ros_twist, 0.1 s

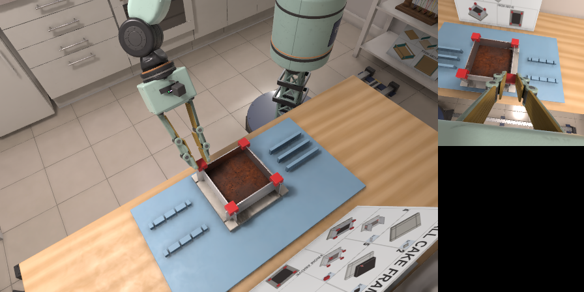R -24 -897 127, 51 -26 -82, -46 -89 -1, 27. Base. Camera 273 -1250 793, -32 50 -81, 88 48 -5

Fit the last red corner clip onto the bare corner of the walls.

twist: {linear: {x: 0.000, y: 0.000, z: 0.000}, angular: {x: 0.00, y: 0.00, z: 0.00}}
gripper: {position: 0.000}
cmd_vel: {linear: {x: 0.000, y: 0.000}, angular: {z: 0.00}}
